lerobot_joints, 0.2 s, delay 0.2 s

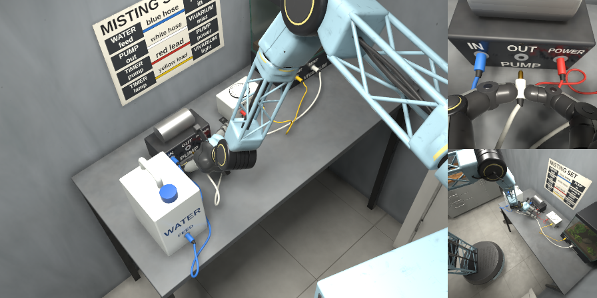R joints -1 80 20 95 7 -39 60, 820 247 48, 68 22 -70, 32 -95 1, 7, tips 0 -18 158, 30 126 155, 0 12 160, -30 126 156. Torso joints 781. Camera -18 392 1106, 61 -17 -78, -36 -93 -8
{"j1.pos": -1.2, "j2.pos": 79.7, "j3.pos": 20.0, "j4.pos": 95.3, "j5.pos": 7.3, "j6.pos": -38.6, "j7.pos": 60.3, "grip.pos": 5, "thumb_x.pos": 0.0, "thumb_y.pos": -18.4, "thumb_z.pos": 157.9, "index_x.pos": 30.3, "index_y.pos": 126.3, "index_z.pos": 155.2, "middle_x.pos": 0.0, "middle_y.pos": 12.1, "middle_z.pos": 159.7, "ring_x.pos": -30.3, "ring_y.pos": 125.8, "ring_z.pos": 155.7, "t1.pos": 781.0}

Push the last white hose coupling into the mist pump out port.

{"j1.pos": -2.4, "j2.pos": 80.2, "j3.pos": 19.8, "j4.pos": 91.9, "j5.pos": 9.6, "j6.pos": -36.5, "j7.pos": 59.7, "grip.pos": 0, "thumb_x.pos": 0.0, "thumb_y.pos": -6.0, "thumb_z.pos": 150.3, "index_x.pos": 30.3, "index_y.pos": 126.3, "index_z.pos": 155.1, "middle_x.pos": 0.0, "middle_y.pos": -8.8, "middle_z.pos": 146.1, "ring_x.pos": -30.3, "ring_y.pos": 126.3, "ring_z.pos": 155.2, "t1.pos": 781.0}
